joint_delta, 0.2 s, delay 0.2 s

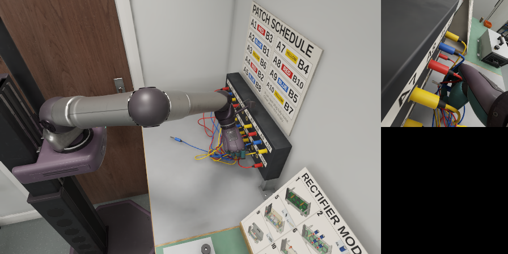R joints 32 70 57 80 86 -74 -33, 665 -82 108, 29 13 -95, -5 -99 -15, 2, tips 17 34 106, 19 57 109, 6 45 62, -10 44 56, -22 42 51. Torso joints 804. Base. Camera 346 -642 836, 15 71 -69, 98 -22 -1

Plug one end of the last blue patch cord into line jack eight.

R502498501493487520476499t502509496i502490495m500500500r500499500l500500500 B500500500
